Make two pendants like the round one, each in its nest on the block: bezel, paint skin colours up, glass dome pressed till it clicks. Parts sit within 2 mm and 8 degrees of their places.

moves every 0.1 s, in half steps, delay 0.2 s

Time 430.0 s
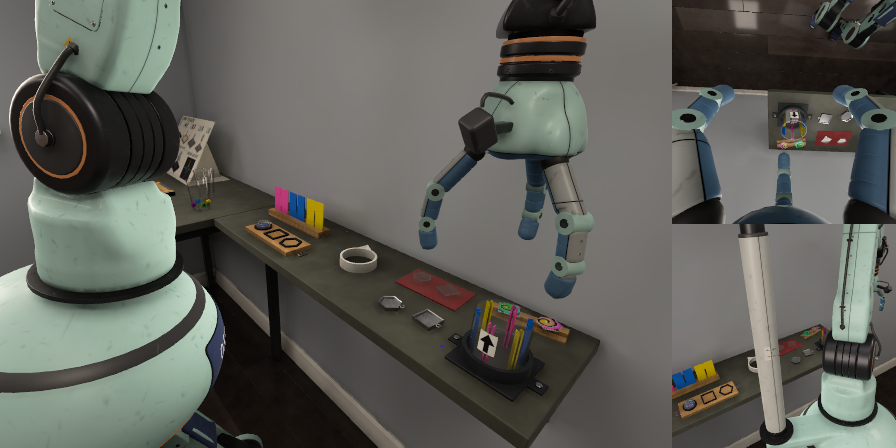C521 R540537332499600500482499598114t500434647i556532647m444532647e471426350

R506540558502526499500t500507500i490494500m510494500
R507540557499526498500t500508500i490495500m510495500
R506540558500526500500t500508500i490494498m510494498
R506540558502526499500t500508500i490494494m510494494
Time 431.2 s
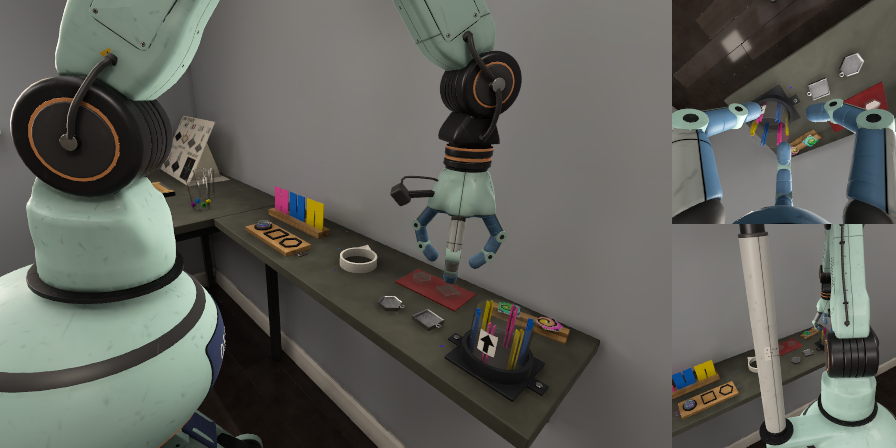C521 R543563369500600500539500592054t500464639i530517636m470517636e485435361

R505538556500526500500t500500494
R506540554500526500500
R506542551502524499500
R503540537502518499500
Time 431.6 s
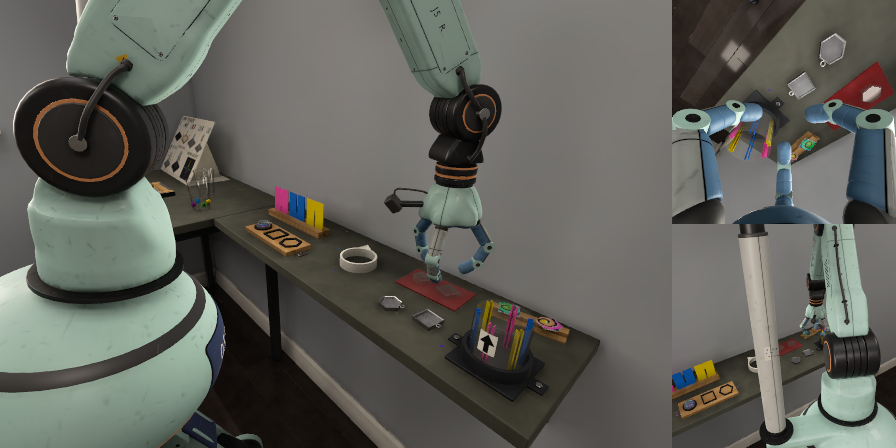C521 R544571381500600499557501582052t500465636i529517635m471517635e491440367

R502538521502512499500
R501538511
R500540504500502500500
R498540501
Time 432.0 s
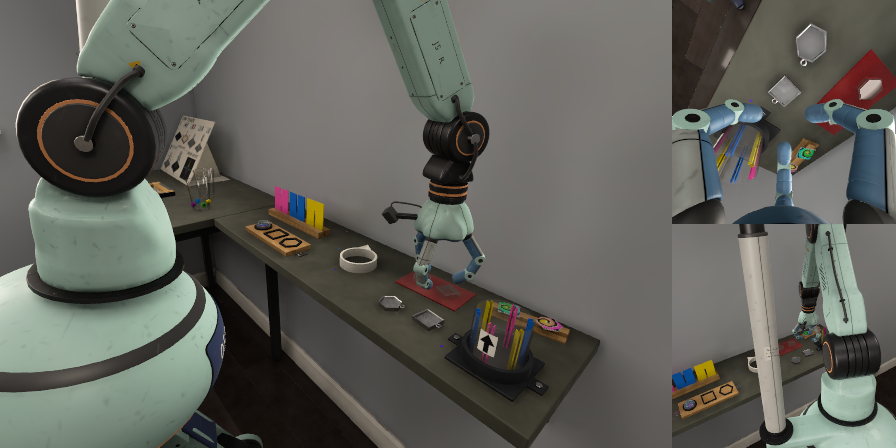C521 R545580388500600500566500575052t500466635i529517635m471517635e497446372

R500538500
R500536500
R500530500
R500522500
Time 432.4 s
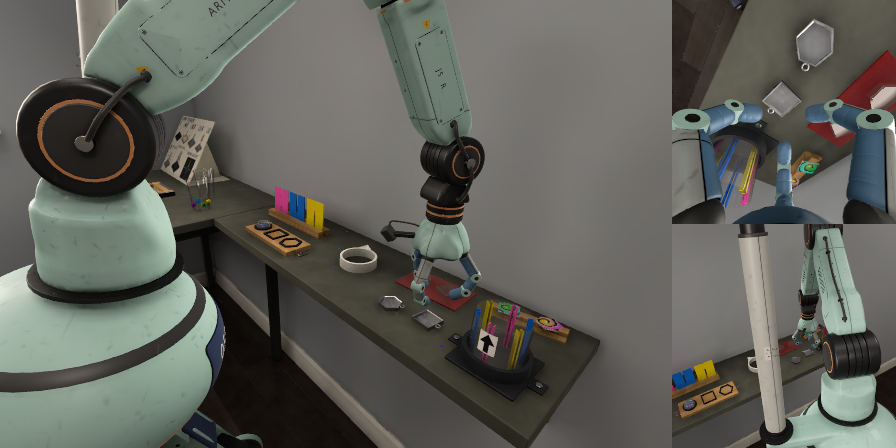C521 R545590389500600500567500575052t500466635i529517635m471517635e503453374

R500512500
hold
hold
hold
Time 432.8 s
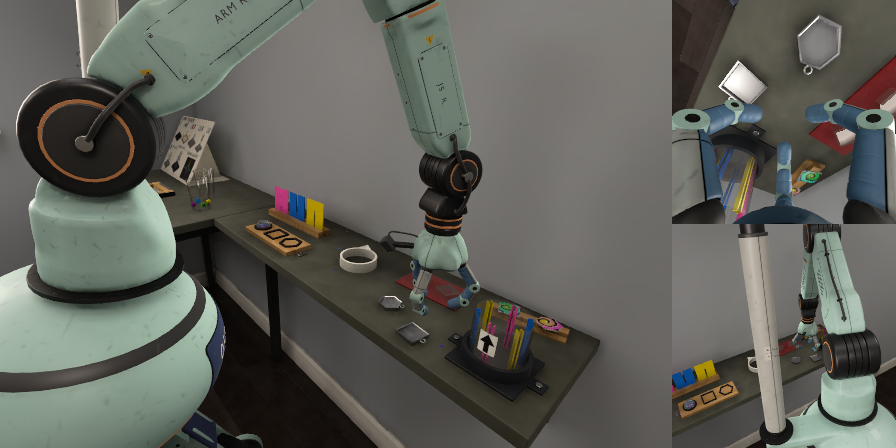C521 R544593389500600500567500575052t500466635i529517635m471517635e504455375

R491494491
R479488482
R460486462
R447490451
R459500461
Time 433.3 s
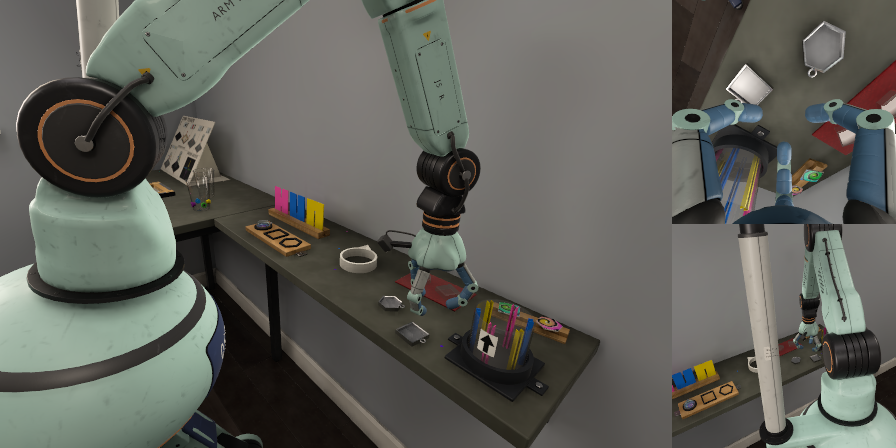C521 R541591386500600500567500575052t500466635i529517635m471517635e502451373

R485508481500502500500
R499512494
R503512501
hold
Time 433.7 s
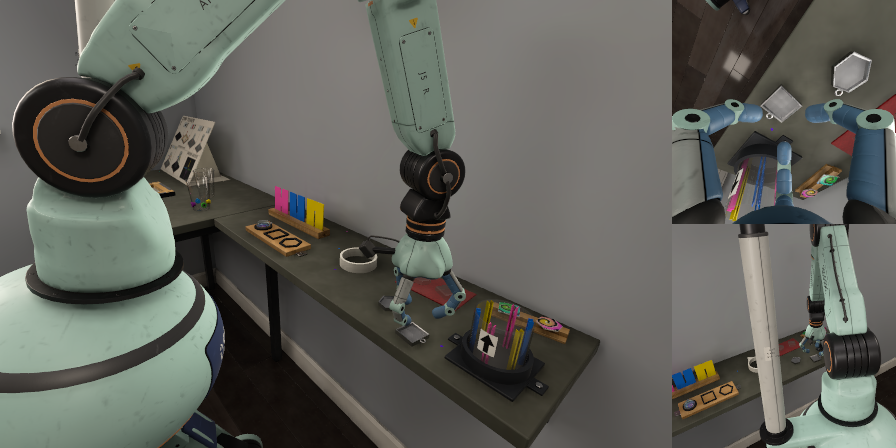C521 R535591379500600500567500574052t500466635i529517635m471517635e501450370

hold
hold
R501510497
R501518497
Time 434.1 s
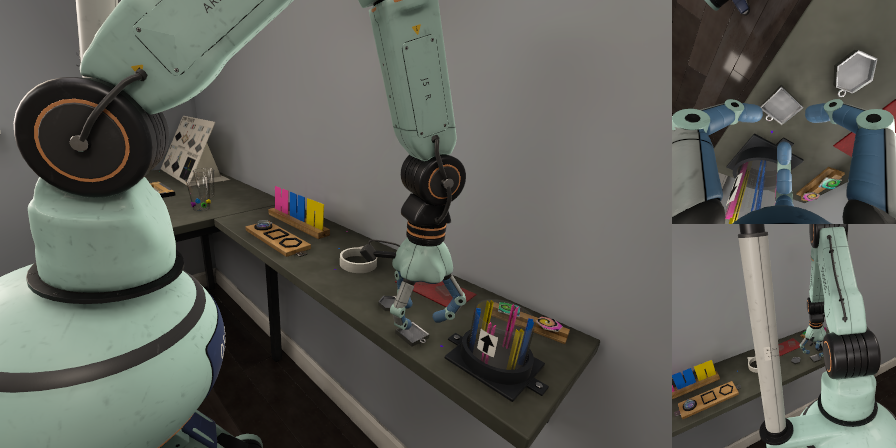C521 R535593379500600500567500574052t500466635i529517635m471517635e502450370

R499520498
R499520498
R499520498
R499520498
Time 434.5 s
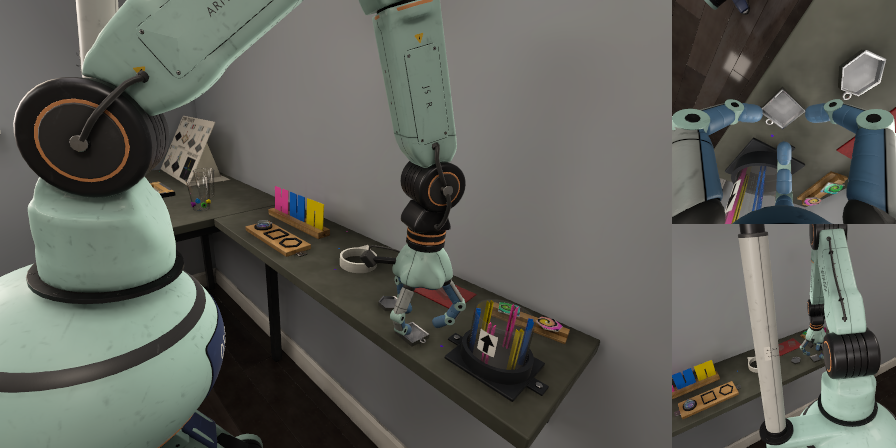C521 R535596378500600500567500574052t500466635i529517635m471517635e504453371

R499516498500498500500
R500512500
R500510500
R500508500
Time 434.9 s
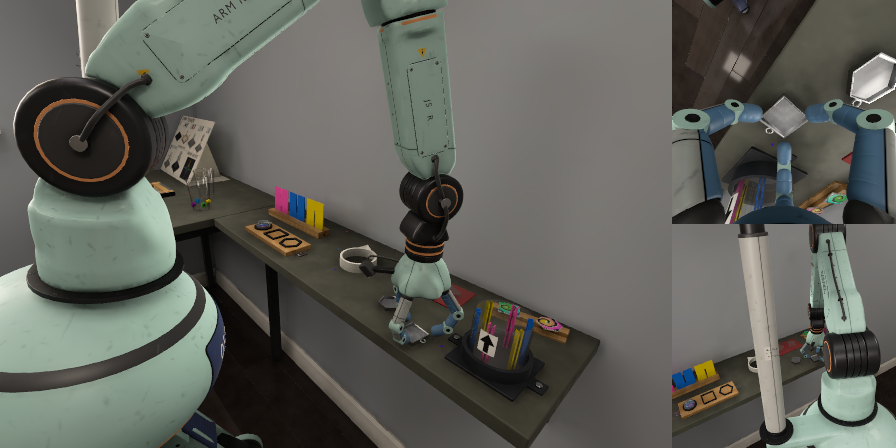C521 R535600378500600500567500574052t500466635i529517635m471517635e506455371

hold
hold
hold
R500500500t500505497i496497497m504497497
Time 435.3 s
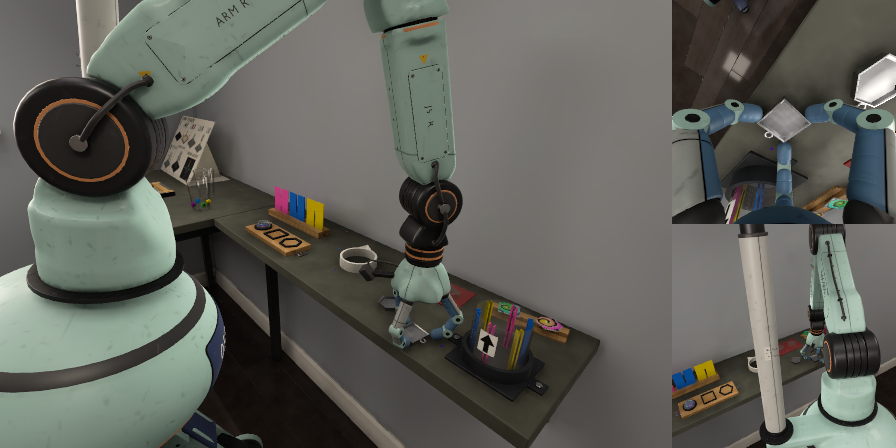C521 R535601378500600500567500575052t500466635i529517635m471517635e507457371

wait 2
Rt500498501i500501500m501500500
Rt500500501i497499499m503498499
Rt500502501i496498499m504498499
Rt500503499i496497498m504497498
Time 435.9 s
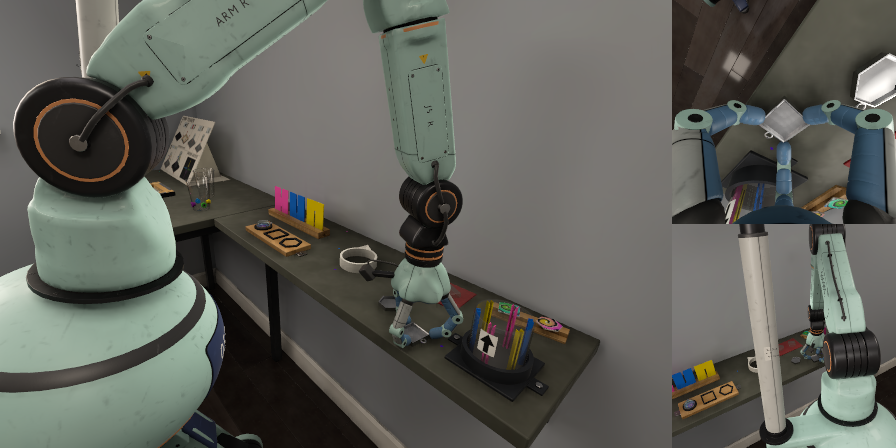C521 R535601378500600500567500575047t500469633i527515633m473516633e507457371

Rt500504497i495497497m505497497
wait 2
R500490500
R501474502t500504498i494498498m506497498
R497452506500496500500
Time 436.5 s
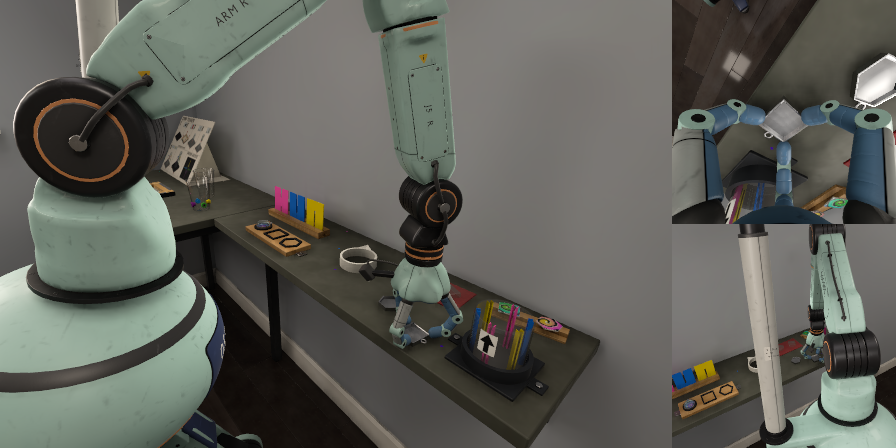C521 R535600378500600500567500575045t500469633i526514632m474515632e506456371

R487438518500490500500m507496497
R469454544500478500500
R450478572500466500500
R436494593500458500500
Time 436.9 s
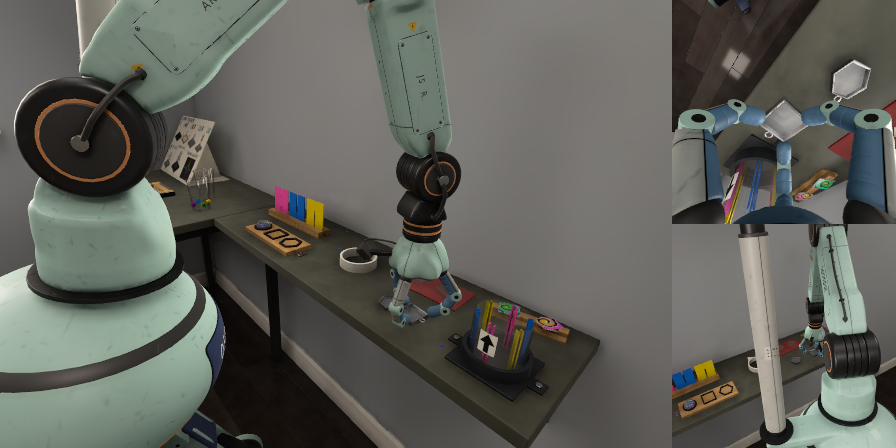C521 R533590381500600500562500578045t500469632i526514632m474515633e501449371

R425498607500452500500
R421500612501450502500
R419500613501450502500
R421500612501452502500
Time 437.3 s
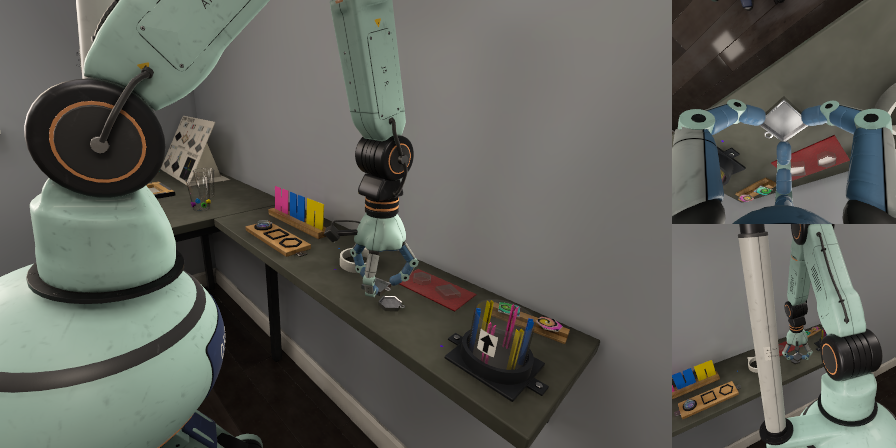C521 R518589401501600500533500594045t500469632i526514632m474515633e493445381

R421502612501450502500
R421502612501450502500
R419502613501450502500
R421500612503452501500i493498497
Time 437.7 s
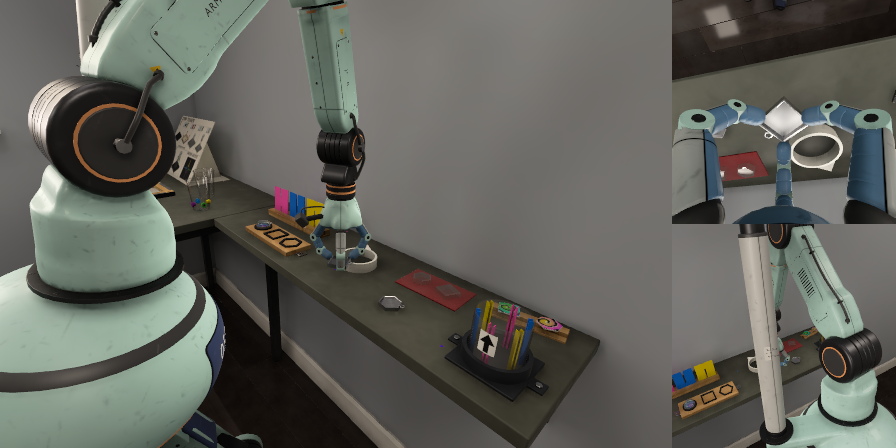C521 R498589428500600499491501600045t500469632i526514632m474515633e481446399

R423500611503452501500
R421502612501450502500
R423502611500450500500
R423500611500452500500
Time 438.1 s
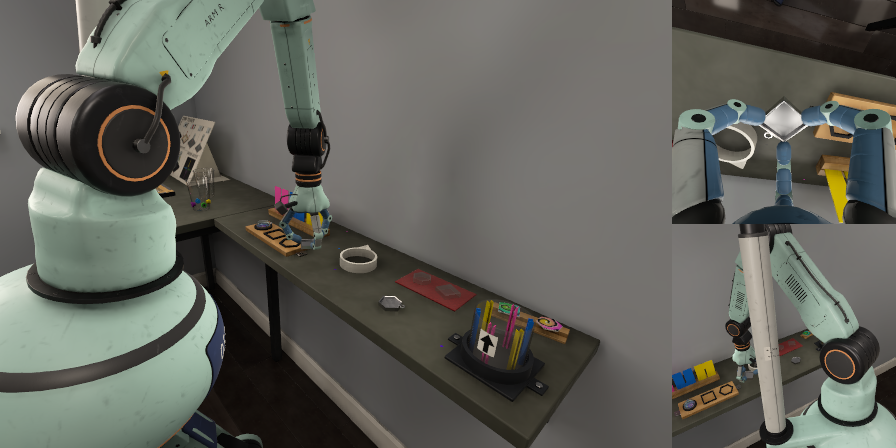C521 R482589449501600500459501591045t500469632i526514632m473515633e472449409

R423500608501452502500
R429502598501454502500
R443502580503460501500
R463504554503472501500
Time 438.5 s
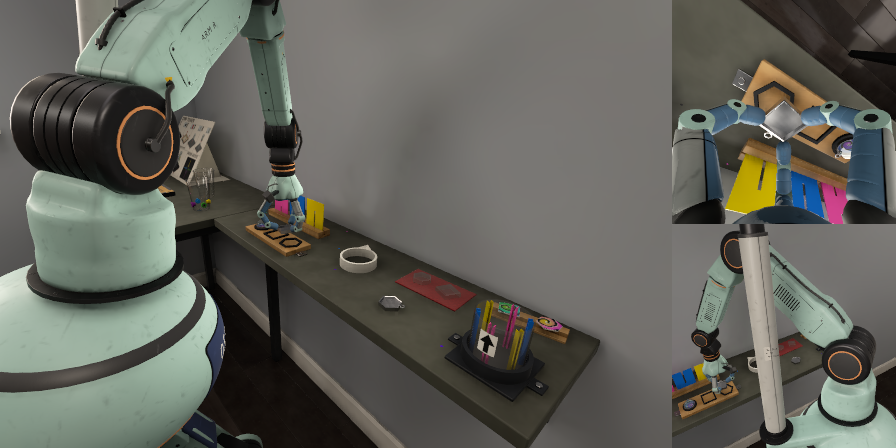C521 R463589475501600499426501567045t500469632i525515632m473515633e459457423

R483510527501486502500
R494516510
R498520501
R500514500502500499500
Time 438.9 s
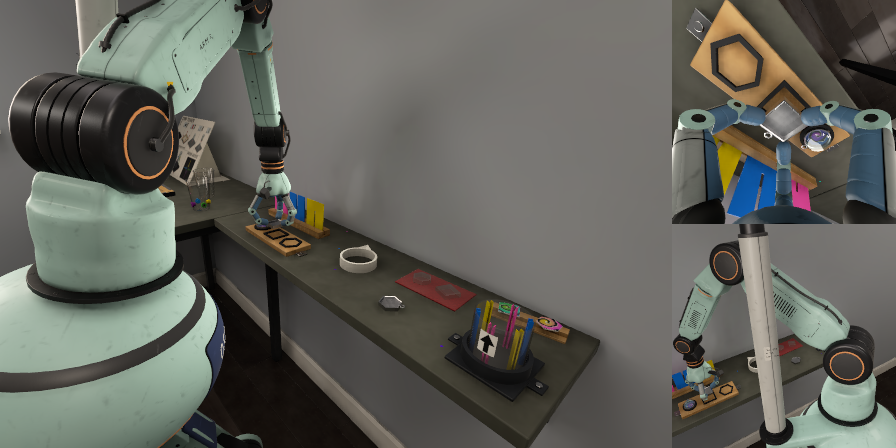C521 R457591482500600499418500557045t500469632i525515632m473515633e455461427

hold
hold
hold
R502504499
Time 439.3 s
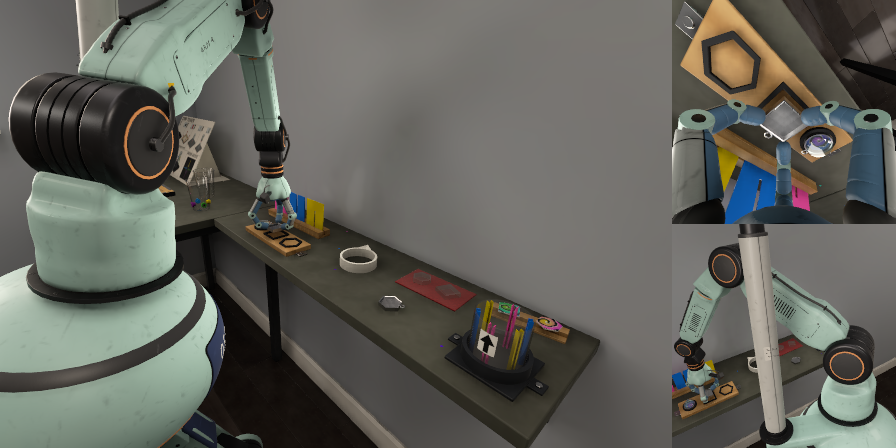C521 R457593482500600500417500556045t500469632i525515632m473515633e455462428

R502510499
R502512499
R501512497
hold
hold
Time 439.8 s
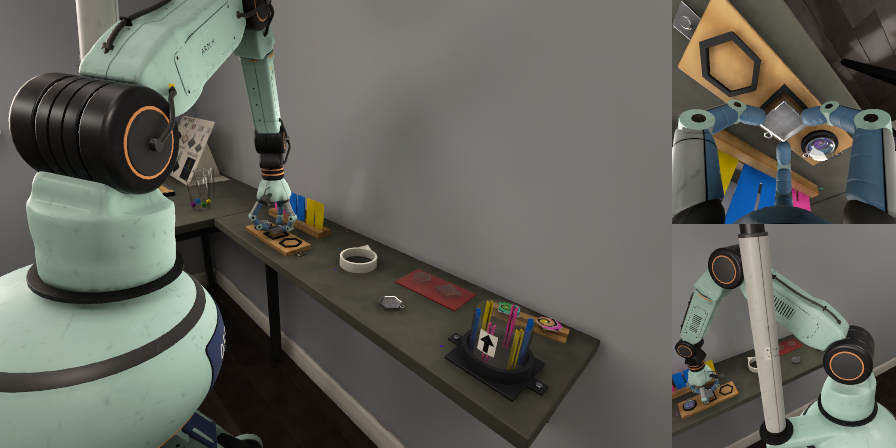C521 R457595482500600500417500557045t500469632i525515632m473515633e456463429

hold
hold
R498500501
R498502501
R500504500
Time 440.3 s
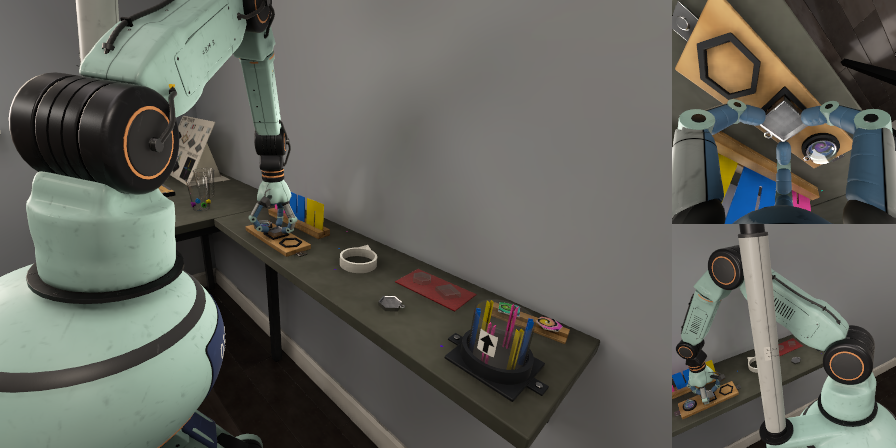C521 R457596482500600500418500557045t500469632i525515632m473515633e456464429

R500504500t500503500i493499497m508496496
R500504500
R500506500
R500506500
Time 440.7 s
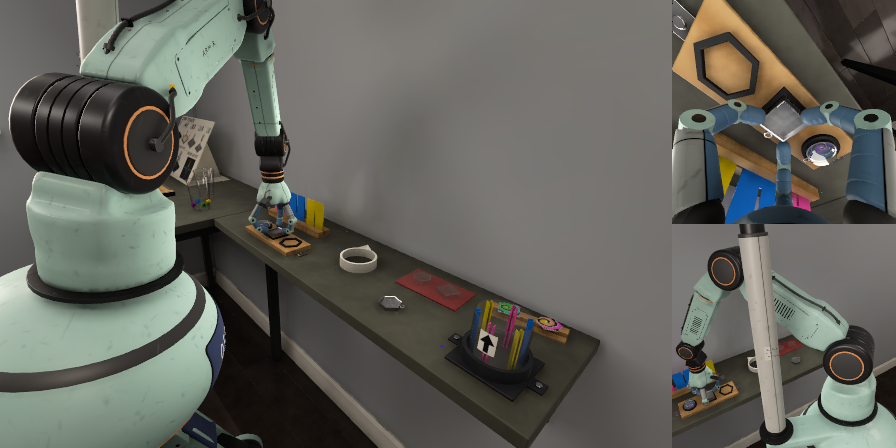C521 R457596482500600500418500557044t500469633i525515632m473515633e456464430

hold
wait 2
Rt500502499i497499499m504498498
Rt500500499i499500500m501500500
Rt500498500i502501500m498501501
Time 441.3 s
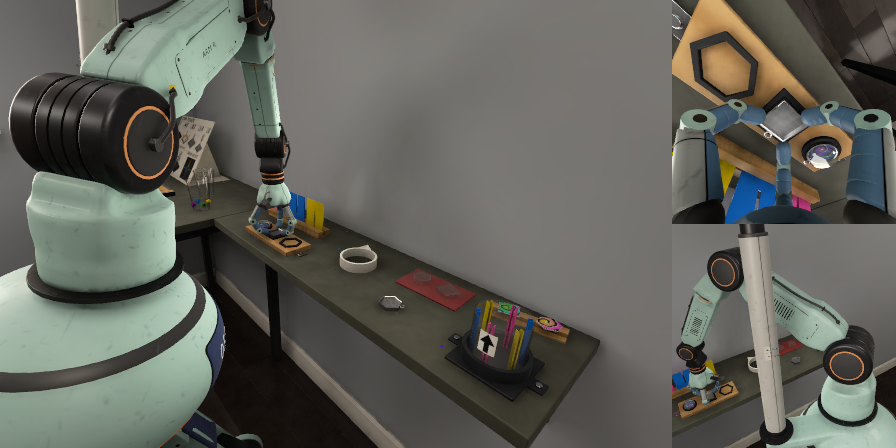C521 R457597482500600500418500557044t500469633i525515632m473515633e456465430

Rt500496501i503502502m497502503
hold
R500502500498500501500m498501502
R500500500t500499501
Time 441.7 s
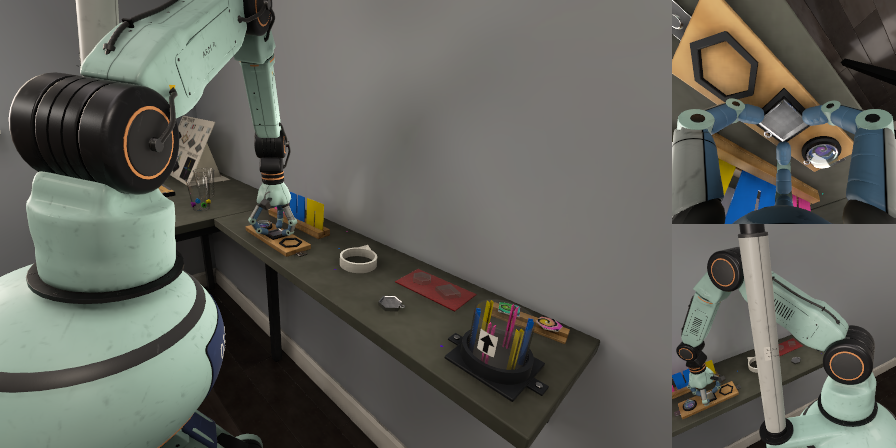C521 R457597482500600500418500557050t500466634i528516634m471516635e456465430

R500496500t500499501
R500490500
R500484500m500500499
R501486502t500501500i501500500
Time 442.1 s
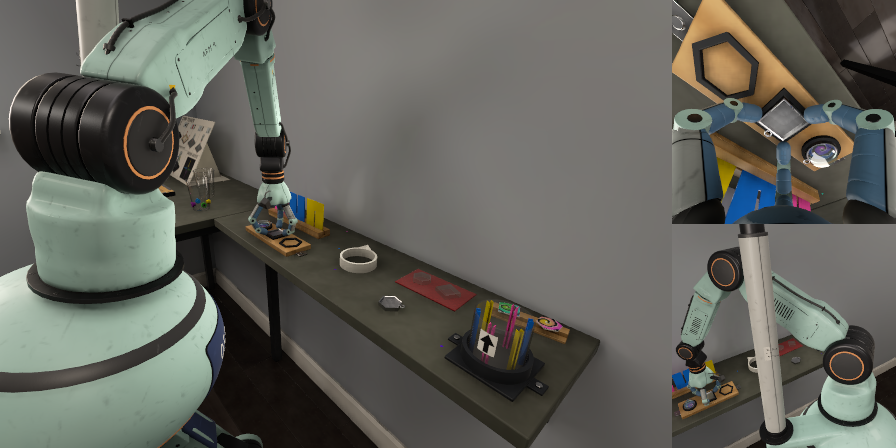C521 R457597482500600499418500557052t500465635i528516634m470517635e456465430

hold
Rt500501499
R500500500t500501499
hold
R503494496
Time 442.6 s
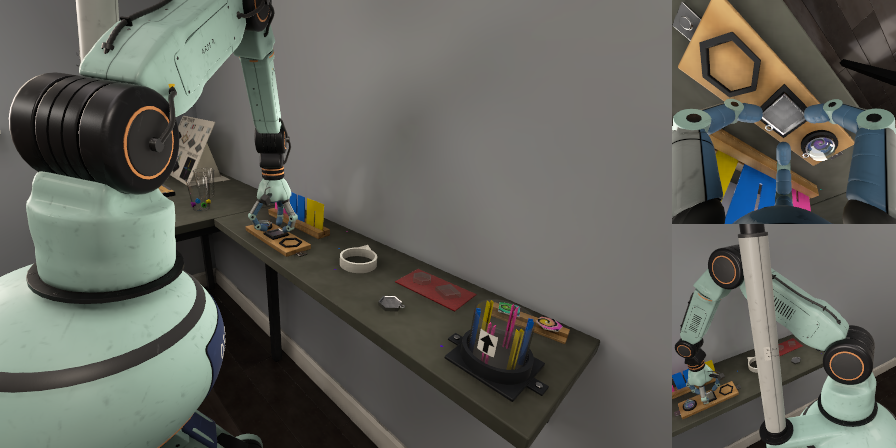C521 R457594482500600499418500557051t500466634i529516634m471516634e456463429

R507484492502502499500
R520466474502510499500
R539448450501520502500
R559450428499526503500
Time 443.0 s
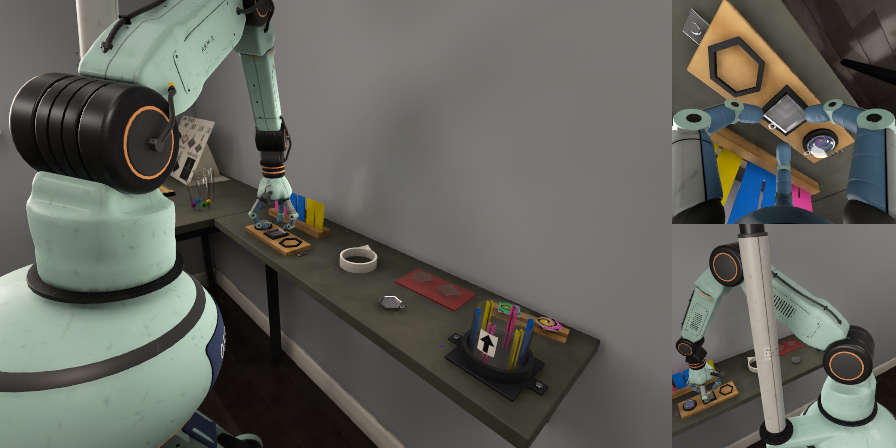C521 R458592481500600500418500558051t500466634i529516634m471516634e456462428

R574470414498530501500
R580490404497532499500
R583498400499532498500
R582500403500532500500
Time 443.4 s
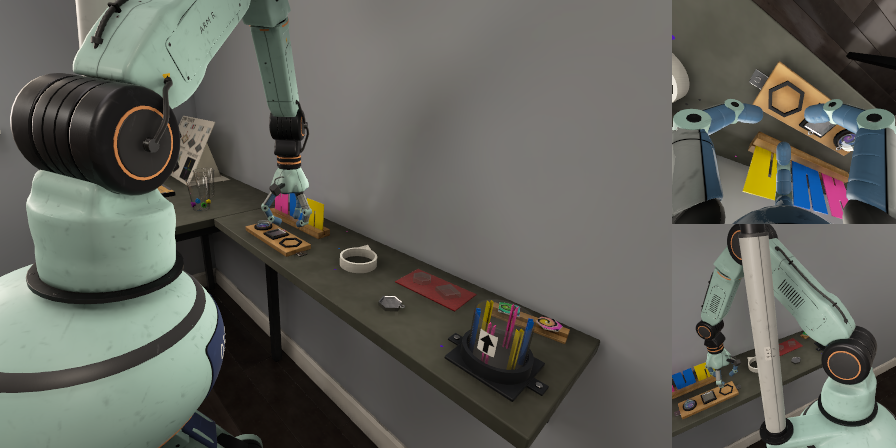C521 R472583464499600500432499573051t500466634i529516634m471516634e463451416

R583500400498534501500
R583500400497534499500
R583500400499534498500
R583500400499532498500
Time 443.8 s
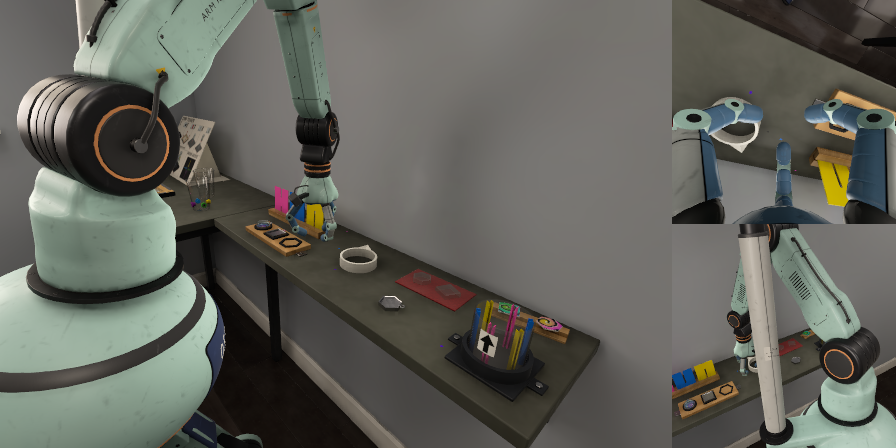C521 R491583443499600501453499588051t500466634i529516634m471516634e473446405

R585500399497532499500
R583500400497532499500
R583500400497534499500
R575508411499532498500
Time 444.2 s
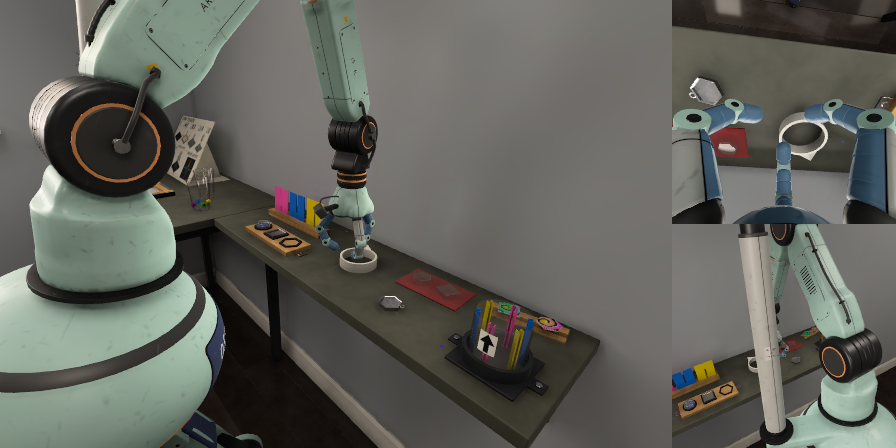C521 R510583422499600500476499597051t500466634i529516634m471516634e483444393

R566520423499528498500
R546536446497520499500
R526552468498512501500
R510552488
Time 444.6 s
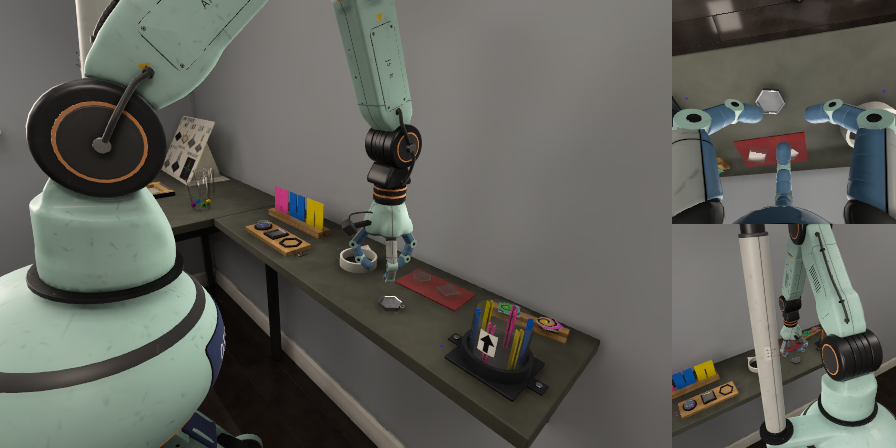C521 R526588403499600500499500600051t500466634i529516634m471516634e494447382

R504536498
R500518500499500498500
hold
hold
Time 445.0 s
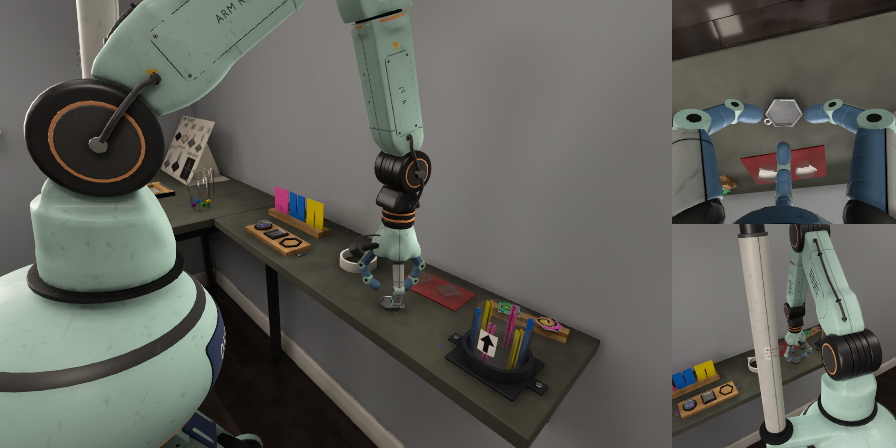C521 R528596401499600500501500600051t500466634i529516634m471516634e499453384

hold
R500508500t500502499i498499499m502499499
R500516500502502499500t500506498i493496497m508496497
R498518501t500502499i498499499m502499499
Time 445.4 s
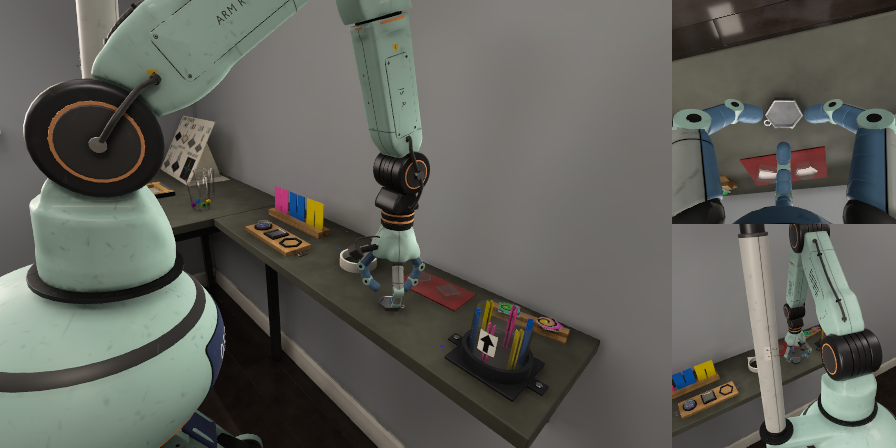C521 R528596401500600500501500600051t500466634i529516634m471516634e499453384

R498514501t500505498i493496496m507496496
R500512500t500498500i502502500m497502500
R500512500
R500512500
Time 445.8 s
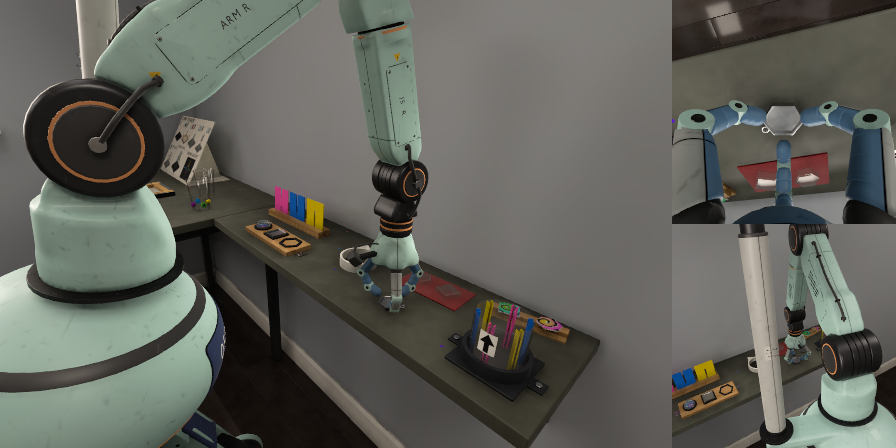C521 R527600401500600501502499600039t500471632i523513631m477513631e501456385

R500510500t500499500
hold
hold
hold
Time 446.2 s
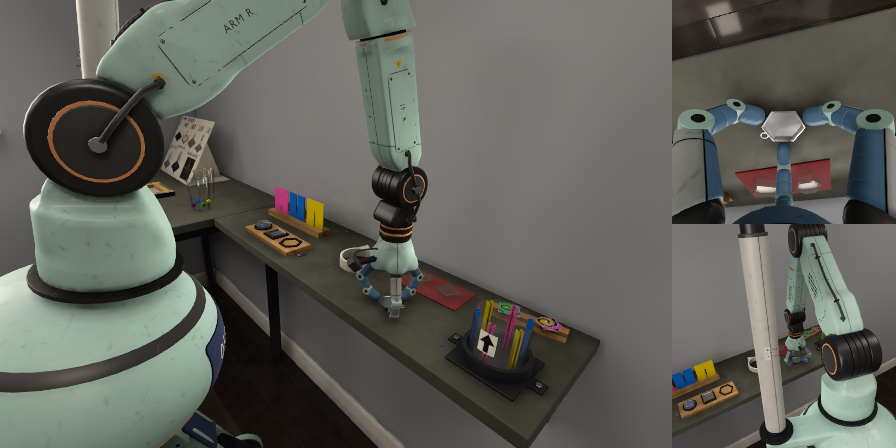C521 R527602401500600500502500600047t500468633i527516632m472516632e502457386

Rt500504500i496497500m504498500
hold
Rm504498500
Rt500506500i496498500m504497500
Rt500501500i499500500m500499500
Rt500502499i497498499m503498499
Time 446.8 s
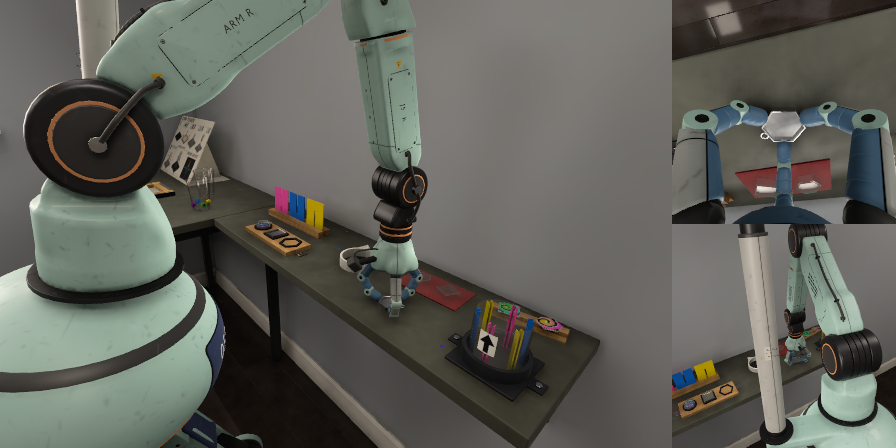C521 R527602401500600500502500600039t500472633i523513633m476514633e502457386

Rt500504497i494496496m506497496
Rt500505497m507496496
hold
Rt500503499i497498499m503498499
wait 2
R500490500
R500474500497500499500
R495452507497496499500
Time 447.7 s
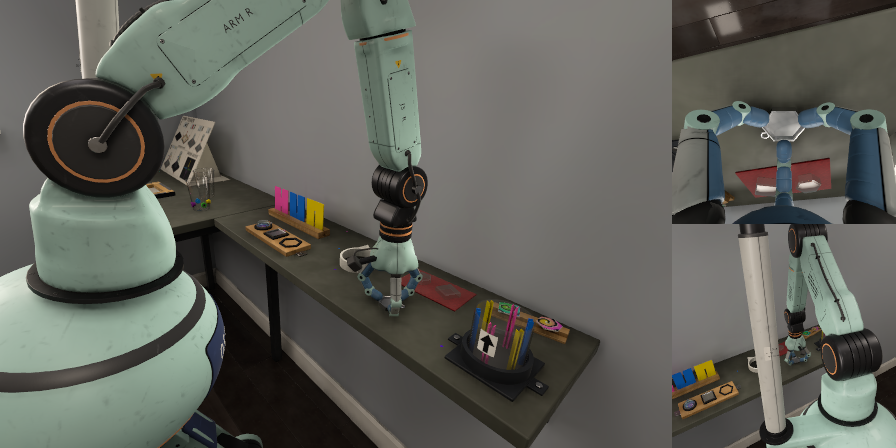C521 R527601401500600501502500600036t500474632i522513632m477513632e502457385

R484440517500490500500i496497498m505498498
R463454542500476500500t500504498i495497497
R441478569500460500500m505497498
R426494591499452503500
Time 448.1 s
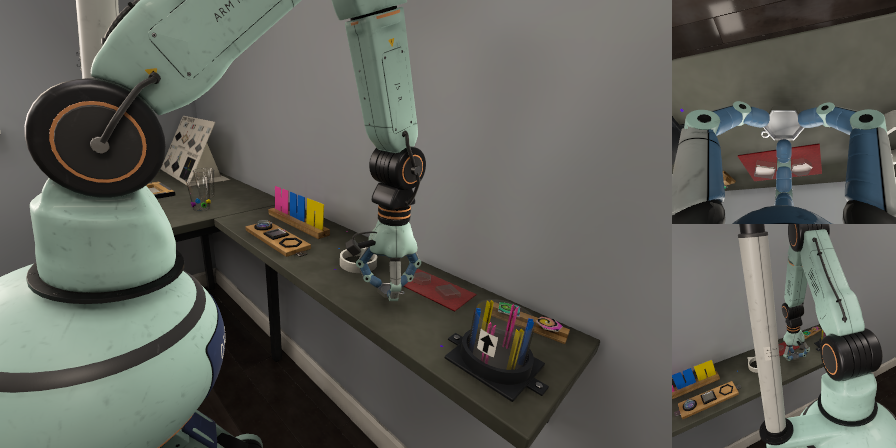C521 R526592403501600500499500600036t500474632i522513632m477513632e496450384

R414498604501448502500
R409500606500446500500
R407502607500444500500
R410502608501444502500
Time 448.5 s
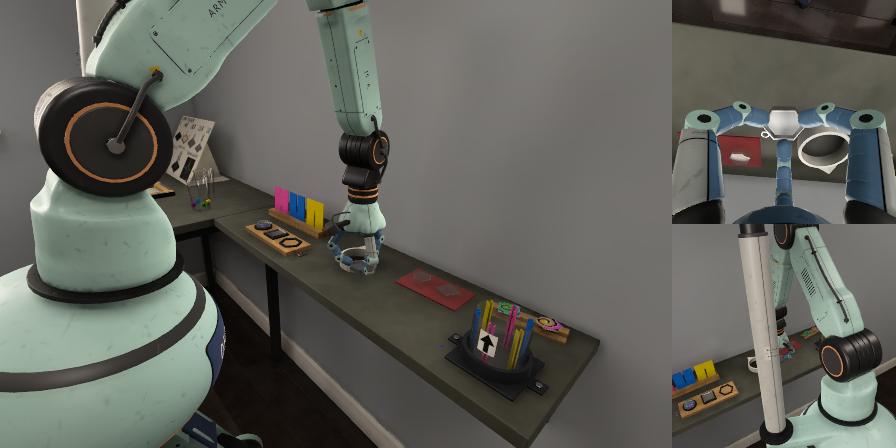C521 R510589421500600499466501594036t500474632i522513632m477513632e487447394

R413502605501446502500
R412502603501448502500
R412502603501448502500
R420500596501450502500
